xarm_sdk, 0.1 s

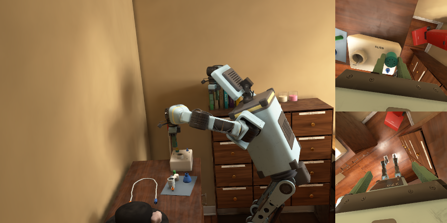R 353 -94 321, 0 0 -100, 0 -100 0, 110. L 512 293 129, 0 0 -100, 31 -95 0, 32. Base. Camera -314 1994 837, 43 -87 -25, -90 -42 -10
right.set_servo_cartesian([353.2, -94.3, 320.7, -180.0, 0.0, 0.0])
right.set_gripper_position(850)
left.set_servo_cartesian([511.7, 293.3, 129.3, -180.0, 0.0, 18.2])
left.set_gripper_position(246)
base.move(0.0, 0.0, 0.0)

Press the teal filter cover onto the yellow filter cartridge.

right.set_servo_cartesian([353.1, -94.2, 320.7, -180.0, 0.0, 0.0])
left.set_servo_cartesian([507.3, 292.6, 125.5, -180.0, 0.0, 18.1])
left.set_gripper_position(200)
base.move(0.1, -0.1, 0.0)
